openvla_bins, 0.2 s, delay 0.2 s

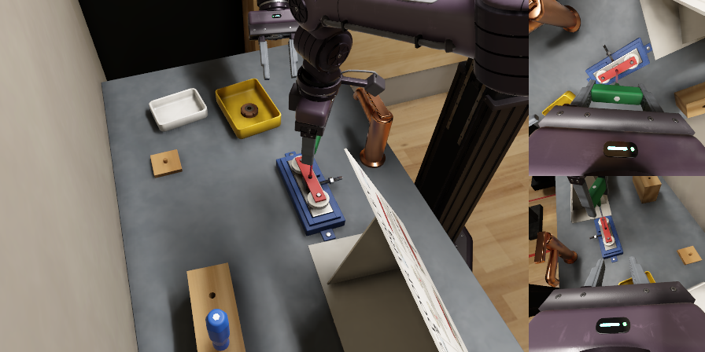R 32 -210 945, 9 100 4, -99 9 -5, 44. L 88 -63 838, 2 63 78, -30 75 -60, 75. Base. Camera 774, -2 -63 -78

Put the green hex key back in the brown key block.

128 128 128 128 128 128 102 129 127 127 129 181 194 152 128 128 128
